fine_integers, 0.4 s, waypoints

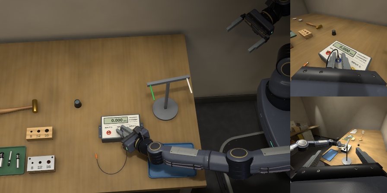R 280 -270 1192, 89 40 -22, 41 -91 1, 110. L 776 -135 867, 50 -75 -43, -85 -51 -12, 17. Camera 830 564 2423, -10 -47 -88, -98 20 1
28027,-26956,119170,-22230,-4904,-17796,11000,77564,-13498,86684,19839,-12354,13513,1701

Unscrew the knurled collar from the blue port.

28014,-26966,119167,-22221,-4911,-17813,11000,77505,-13466,86658,19616,-12578,13461,1
